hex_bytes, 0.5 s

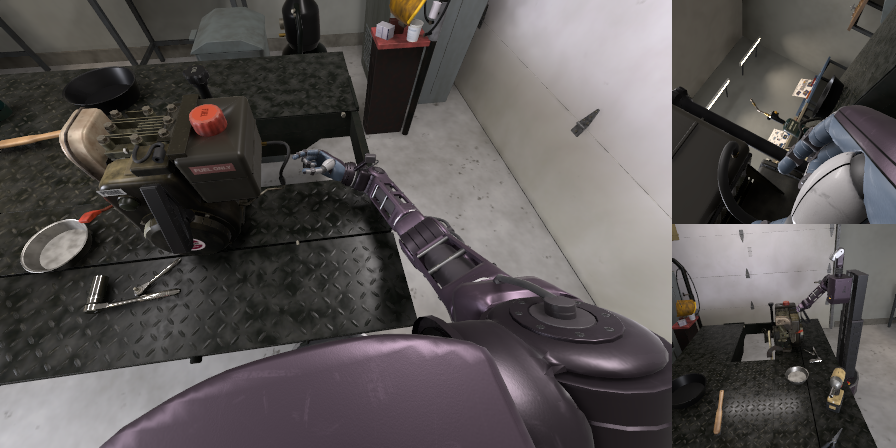R -86 447 427, -80 -33 -50, -53 1 85, 25, tips 12 13 105, 13 66 106, 5 36 62, -8 34 56, -18 33 50. Base. Head -12 60. Camera 593, 0 87 50, 100 0 0

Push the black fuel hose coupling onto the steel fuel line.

B6B7BE5EB7935D292CAF7800800800800800800800800800800800800800800800800800800800800
